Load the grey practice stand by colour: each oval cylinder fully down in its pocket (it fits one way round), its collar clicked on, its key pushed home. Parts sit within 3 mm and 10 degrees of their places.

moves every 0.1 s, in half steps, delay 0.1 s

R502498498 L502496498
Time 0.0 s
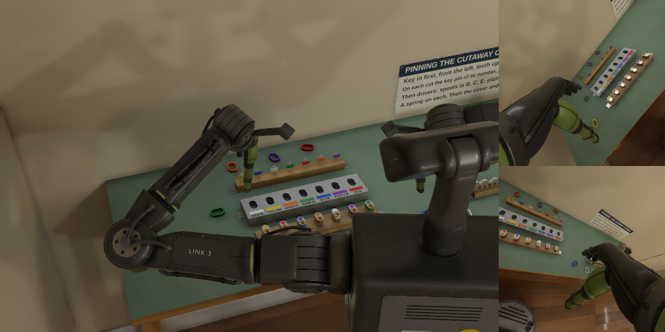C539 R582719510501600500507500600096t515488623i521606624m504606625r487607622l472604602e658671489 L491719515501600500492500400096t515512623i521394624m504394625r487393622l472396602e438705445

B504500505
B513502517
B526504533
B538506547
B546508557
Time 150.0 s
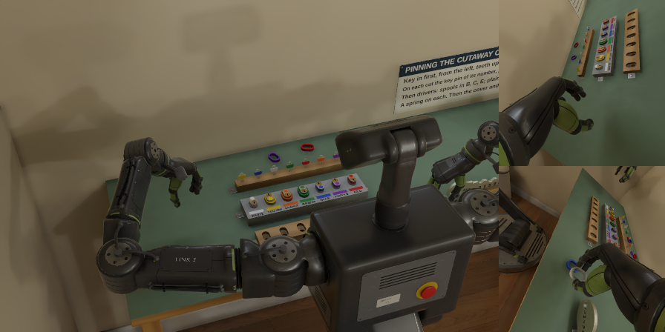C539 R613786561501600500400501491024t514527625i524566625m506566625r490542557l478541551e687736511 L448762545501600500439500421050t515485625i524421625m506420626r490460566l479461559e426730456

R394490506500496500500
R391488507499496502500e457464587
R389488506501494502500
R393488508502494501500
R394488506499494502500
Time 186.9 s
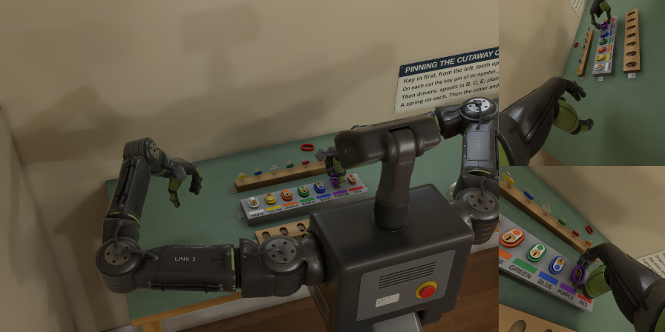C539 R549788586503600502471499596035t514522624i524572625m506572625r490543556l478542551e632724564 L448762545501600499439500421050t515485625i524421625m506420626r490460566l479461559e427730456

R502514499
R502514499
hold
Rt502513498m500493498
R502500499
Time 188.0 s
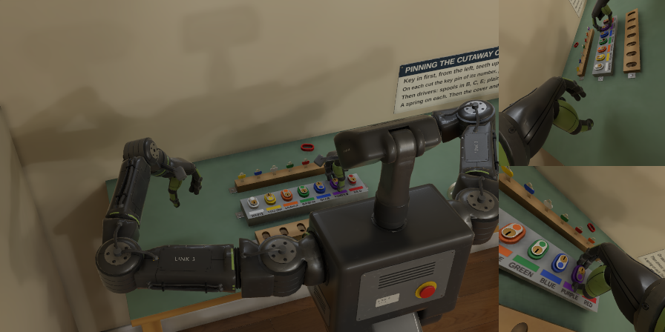C539 R549791586502600502471499596038t514520625i524573625m506573625r490543556l478542551e632726564 L448762545501600499439500421050t515485625i524421625m506420626r490460566l479461559e427730456

Rt500494500i500506500m500506500r500498504l500498504
Rt501494500i500503500m500504500l500499503
Rt501495500m500501500r500498507l501498506
R502496499r500500504l500500503
R502480499r500500502l500500503
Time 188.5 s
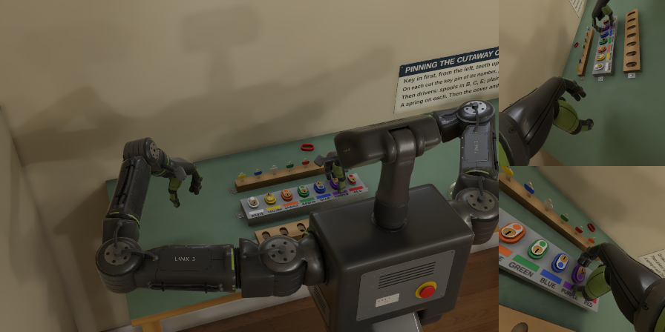C539 R549791586503600502471499596049t515514624i524578625m506579625r490541561l478540556e632726564 L448762546501600499439500421050t515485625i524421625m506420626r490460566l479461559e427730456

R502464501500496500500t500506500i500494500m500495500r500499504l501499503e506476495
R502470501500472500500t500512500i500488500m500488500l501499503e524480490
R502488499498446501500t500512500i500488500m500488500e546496485
R504496499498428501500t500511500i500489500m500489500e551506482
R504498499498420501500t500509500i500495500m500495500
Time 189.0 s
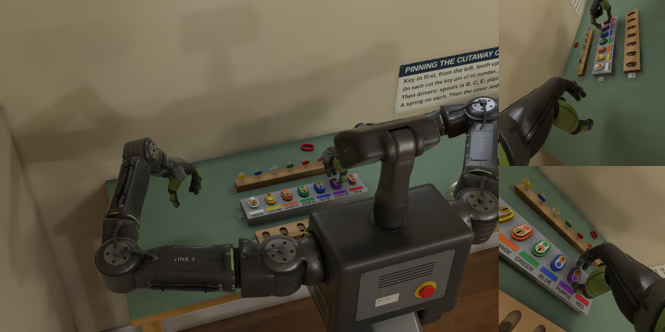C539 R549786586502600501446501584027t515524624i524567625m506567625r490540566l479539560e640723561 L448762545501600500439501421050t515485625i524421625m506420626r490460566l479461559e427730456

R502498499498422501500t500503500i500496500m500496500e529492486
R502498499499426502500t500504500
R504494501499428502500t500503499i499497499m500498499r500500499l500500499
R504498501500430500500t500501500i499499500m500499500r500501500l500500499
R502498501499430502500t500501500i500501500l501500500e496544507
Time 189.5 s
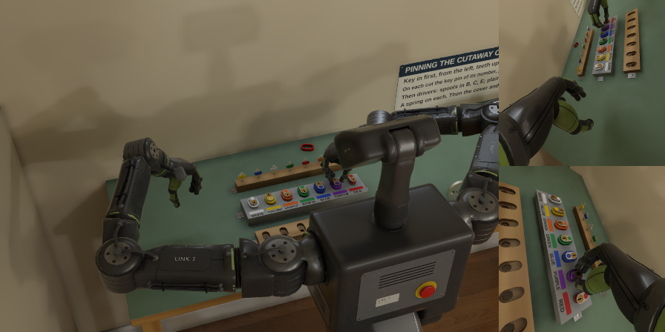C539 R550786586502600500405502530014t515532624i524561625m506561625r490540566l479539559e645725559 L448762545501600499439500421050t515485625i524421625m506420626r490460566l479461559e427730456

R503498497499430502500m500501500r500500501l500500501e484556512
R505498497500434500500i500501500
R503498497500446500500
R501496498499466502500
R502498499500482500500
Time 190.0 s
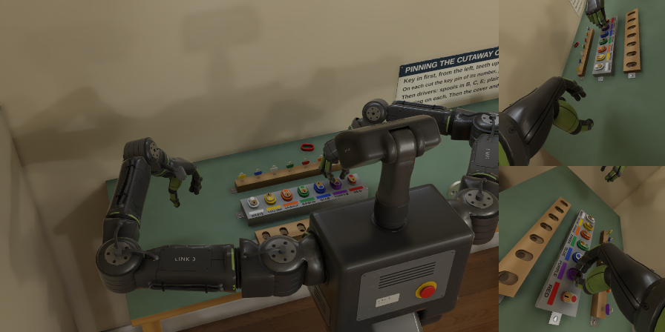C539 R549785586501600500403501474015t515532624i523562625m506562625r490540567l478539560e640734562 L448762546501600499439500421050t515485625i524421625m506420626r490460566l479461559e427730456

hold
hold
R501504498
R500510500498500499500
R500514500498500501500
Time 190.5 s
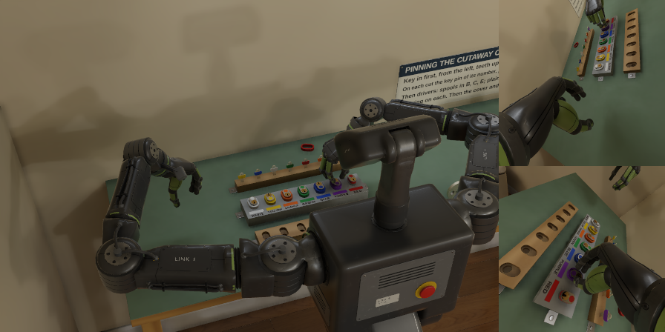C539 R549786586501600500405501470015t515532624i523562625m506562625r490540567l478539560e638735562 L448762545501600500439500421050t515485625i524421625m506420626r490460566l479461559e427730456

R502514499498500506500
R502516499500500508500
R504518499498500508500
R504524499498500506500m500500501
R504530499498500506500
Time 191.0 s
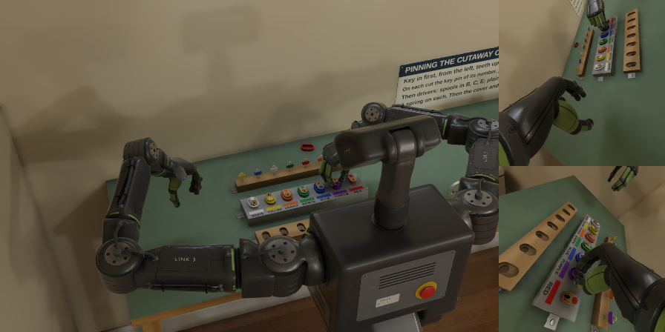C539 R549789586495600498405495470015t515531625i523562625m506561624r490540567l478539560e640738561 L448762545501600500439501421050t515485625i524421625m506420626r490460566l479461559e427730456

R506538500496500505500t500503499m500502501
R506544500497500503500t501510497i500497499m500499500r500500498l500500498
Rt501517495i499493498m500496499r500500497l501500497
Rt503525491i498488496m500491497
R502542499497498497500t505535483i497482493m499485493r500500497l501501497
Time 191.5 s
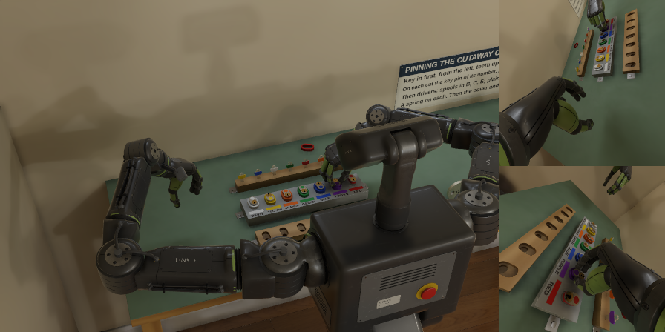C539 R549789586490599498405490470013t515533623i524562625m506562624r490540564l479539558e642740561 L449762545501600500439501421050t515485625i524421625m506420626r490460566l479461559e427730456

Rt505536483m499484493r500500497
Rt504534484m499486494l500500498
R502538499t504530487i498484494m500488495r500500497l500500498
R502522499t503526489i498486495m500490496l500500498
R501498498t502518494i499491497m500493498
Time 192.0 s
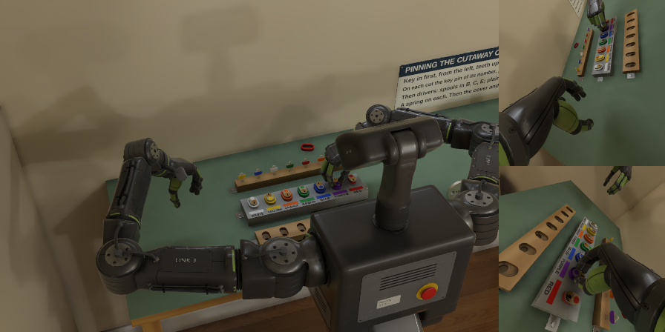C539 R549789586490599498405490470012t515534623i524562625m506561623r491540560l479540554e641740561 L448762545501600500439501421050t515485625i524421625m506420626r490460566l479461559e427730456

R499470504500498492500t500506498i499497499m500497499r500500501l500500501e488474507
R494442513504502487500t500499500i500501500m500501500e475452513
R491444524504520487500t499489501i500508501m500506500r500500502
R488462532503538490500t499478502i501517501m500517502r500500503l500500502
R489480545501556496500r499501503
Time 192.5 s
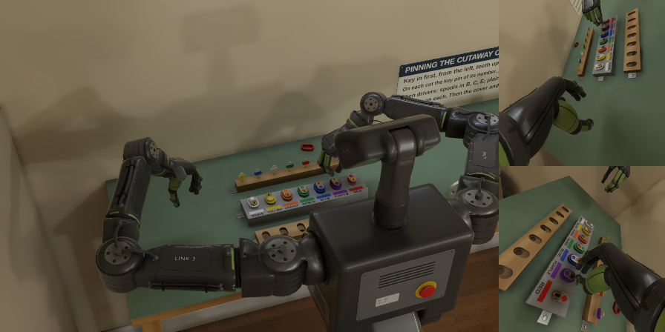C539 R548780590500600499402500479017t515532623i523564625m506563623r491540561l479540555e637731563 L448762545501600499439500421050t515485625i524421625m506420626r490460566l479461559e426730456

R486492552501568498500t500489501r499501503
R485500558502574501500r500500502l500500502e487466502
R481500563502574501500m500501501r500500502
R480500567502574501500l500500502
R480502565502574501500r500500501
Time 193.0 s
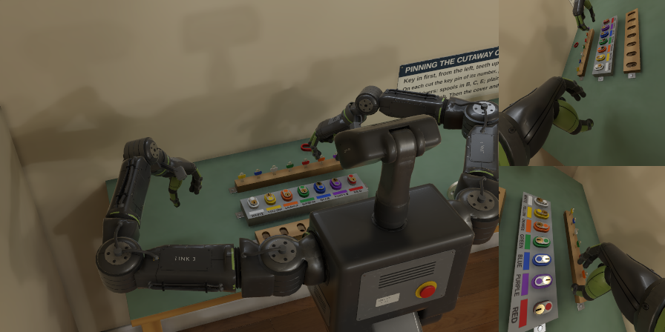C539 R542779608501600499412501548043t515517624i524576625m506576625r490540565l478540558e632724564 L448762545501600499439500421050t515485625i524421625m506420626r490460566l479461559e427730456

R480502565502574501500
R480500567502574501500e428476510
R481500570502574501500l501499501
R482500568502574499500
R484504560502576499500
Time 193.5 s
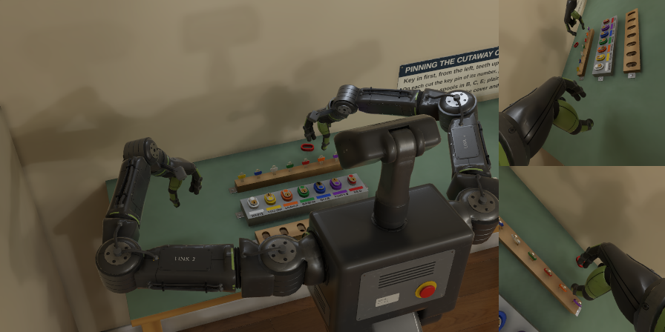C539 R537779624500600499456500590043t515517624i524576625m506576626r490540566l479539559e613719566 L448762546501600499439500421050t515485625i524421625m506420626r490460566l479461559e427730456

R486506552502574499500
R490510541502560499500
R493518531500546500500
R495530524500526500500
R496540520
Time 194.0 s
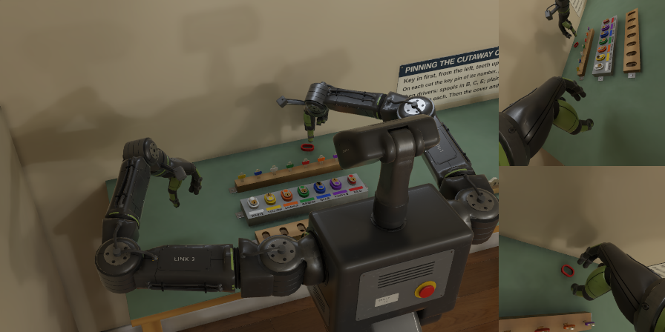C539 R533783637500600500510500599043t515517624i524576625m506576626r490540566l479539560e591726564 L448762545501600499439500421050t515485625i524421625m506420626r490460566l479461559e427730455

R498544512e470530495
R501540504
R502524501
hold
hold
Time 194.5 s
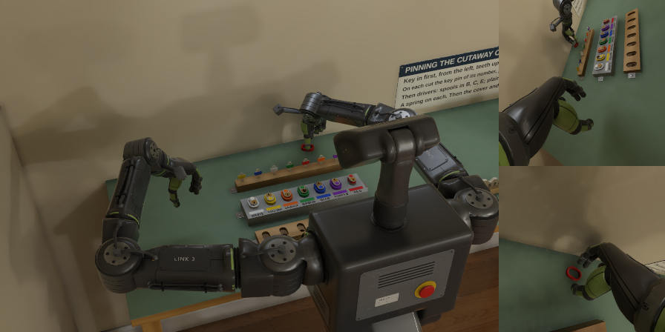C539 R532792639500600500511500599043t515517624i524576625m506576626r490540566l479539560e588731564 L448762546501600499439500421050t515485625i524421625m506420626r490460566l479461559e427730455

hold
R502510501
R501522502
R502528501
R502526501
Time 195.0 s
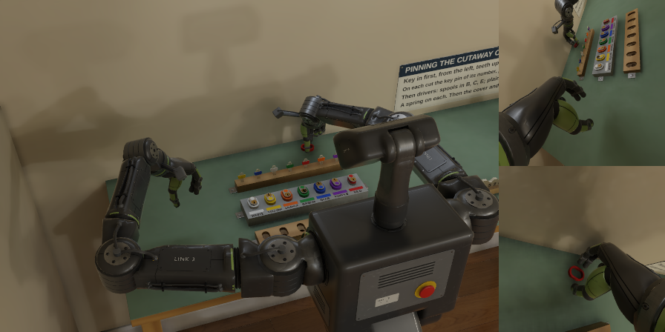C539 R532796640500600500511500599043t515517624i524576625m506576626r490540566l479539560e586734563 L448762546501600499439500421050t515485625i524421625m506420626r490460566l479461559e427730455

R502514499
R501504496m501501500
hold
Rt500506500i500495500m501495500
Rt500512500i500489500m500489500
Ri500489500m500488500
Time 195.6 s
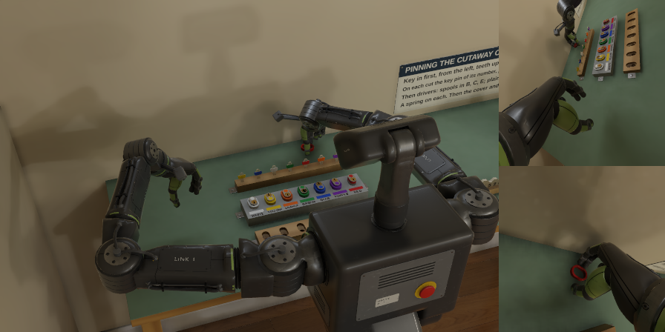C539 R532798640500600500511500599040t514518624i524573625m507573625r490540566l479539560e586735563 L448762545501600500439500421050t515485625i524421625m506420626r490460566l479461559e427730456

Rt501512500i500491500m500495500
Rt501500500i500496500m500495500
Rt501505499i499500500m500498500
Rt501510497i499498499m499496498r500500498l500501498
Rt502517495i499496498m499495497r500500497l501500497
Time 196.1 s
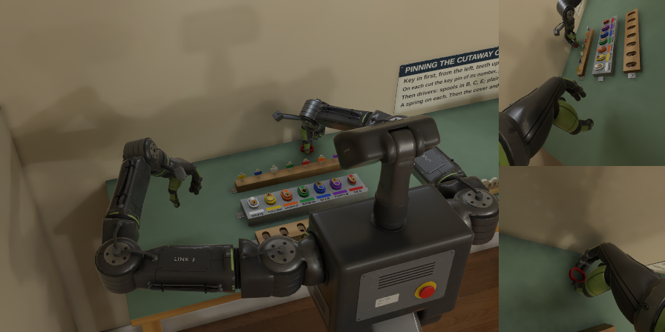C539 R532798640499600500511500599027t515523625i524565625m507564626r490540566l479539560e585735563 L448762545501600499439500421050t515485625i524421625m506420626r490460566l479461559e427730456

Ri499495498l501500497
Rt501515497i499493499m500493498r500500497l501500497
Ri499493499r500500497
Rr500500497l500500498
Rr500500497l500500498
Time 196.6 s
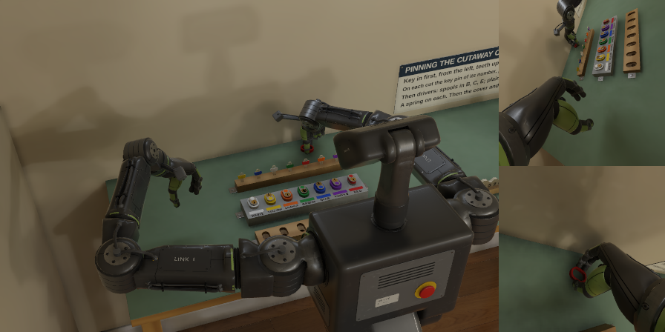C539 R532798640499600500511500599024t515525624i524565625m506565625r490540561l479539555e586735563 L448762545501600499439500421050t515485625i524421625m506420626r490460566l479461559e427730456

R505498497
R503474497r500501497l500501498
R504442495500498500500
R511424485502494501500
R522428469502488501500t500514496i499493498r499501499l500501499e561438512
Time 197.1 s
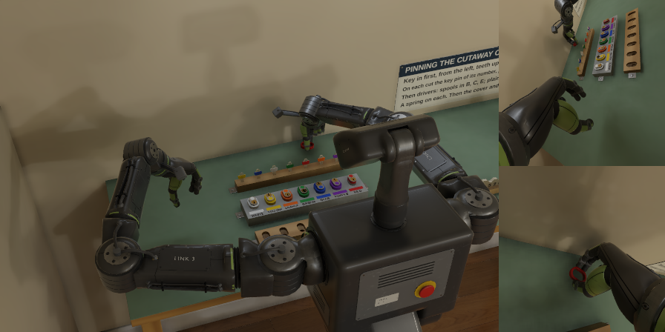C539 R532790639500600500510500600024t515526624i524565625m506565625r491541557l479540552e590728564 L448762546501600499439500421050t515485625i524421625m506420626r490460566l479461559e427730455

R525448459499462502500e589444510
R528470456498434501500e604464508
R533482445498422499500r500501499l500501499
R539486434500420500500
R540486429499420502500
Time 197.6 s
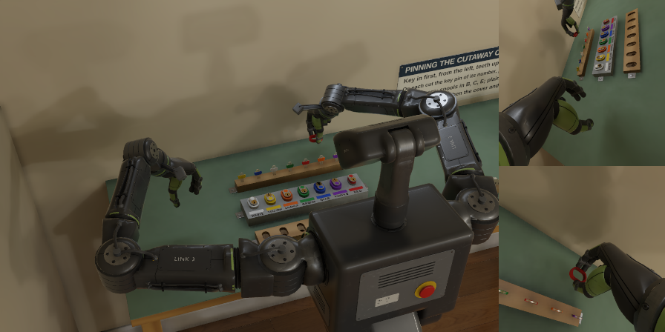C539 R539781627500600500462500593024t514526624i524565625m506565625r490542556l478542551e619719565 L448762546501600499439500421050t515485625i524421625m506420626r490460566l479461559e427730456

R543486427498418501500
R542486429498420499500
R542486429500418500500e570524482
R542488431499420502500e555524483
R542488431498420501500
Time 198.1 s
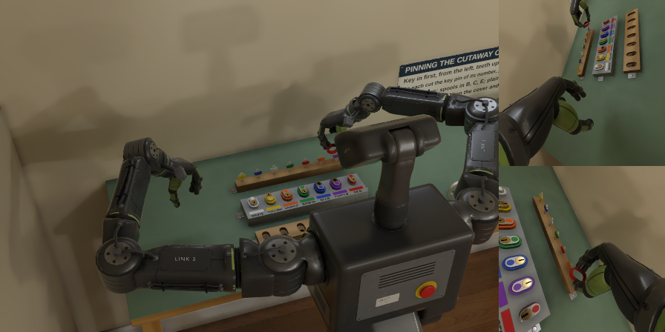C539 R551777608501600501409500542024t514526624i524565625m506565625r490542556l478542551e641724561 L448762545501600499439500421050t515485625i524421625m506420626r490460566l479461559e427730455

R539490434498418499500
R534494443498420499500
R526500456498434501500
R520508468498452501500
R516520474498474499500e505506497
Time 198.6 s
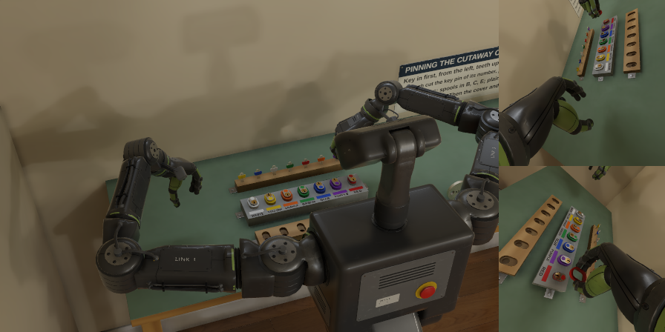C539 R559776594500600500403501477024t514526624i524565625m506565625r490542556l478542551e644731560 L448762546501600499439500421050t515485625i524421625m506420626r490460566l479461559e427730456

R513530477e509508497
R511536485500498500500e512518495
R507538492e505520497
R503526497e502510501
hold
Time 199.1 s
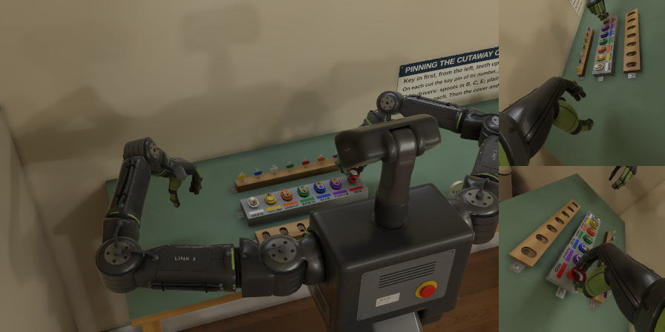C539 R562785590501600500405501469024t514526624i524565625m506565625r490542556l478542551e646734559 L448762545501600499439500421050t515485625i524421625m506420626r490460566l479461559e427730456

hold
hold
R498502499501496504500
R496508499500492506500
R498512499
